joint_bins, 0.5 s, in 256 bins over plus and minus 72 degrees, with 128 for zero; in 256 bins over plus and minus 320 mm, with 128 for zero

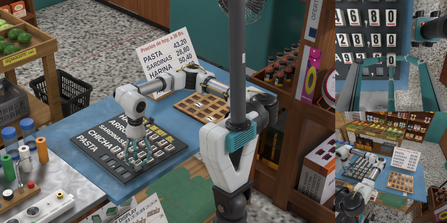R joints 92 5 -83 98 -94 97 122, 399 145 48, 0 0 -100, -87 50 1, 29, tips 0 -20 200, 19 11 199, -17 11 200. Torso joints 256. Base. Camera -830 1106 1383, 60 -56 -57, -67 -74 1

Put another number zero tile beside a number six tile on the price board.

126 128 126 128 126 126 128 20 128 128 128 128 128 128 128 128 128 128 128 128 128
